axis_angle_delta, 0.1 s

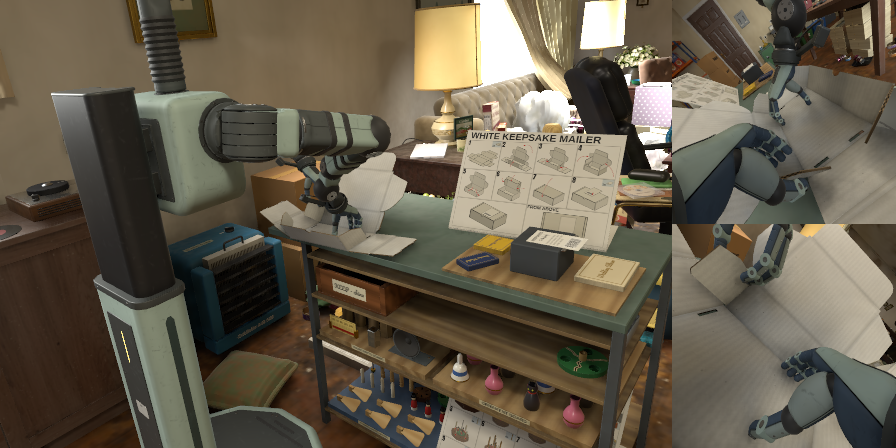R 527 3 735, 3 14 -99, 100 6 4, 72, tips 12 -4 104, 18 82 105, 3 80 105, -11 82 102. L 570 158 792, -24 -2 -97, -11 99 1, 34, tips 13 -16 104, 18 -62 105, 3 -63 105, -11 -63 102. Base. Camera -503 -949 1283, 68 65 -35, 66 -74 -9

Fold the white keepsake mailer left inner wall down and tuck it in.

right position: -0.2 -0.2 -1.6; rotation: 0.08 0.98 0.18 2.2; gripper: 7.1; thumb: 0.1 0.6 0.1; index: 0.0 0.0 0.0; middle: 0.1 1.0 0.1; ring: -0.1 0.0 0.0
left position: 0.2 -0.3 -0.2; rotation: 0.06 0.99 -0.12 1.3; gripper: 2.8; thumb: 0.0 -0.3 0.0; index: 0.0 0.4 0.0; middle: 0.0 0.5 0.0; ring: 0.0 0.5 0.0
base: 0.0 0.0 0.0
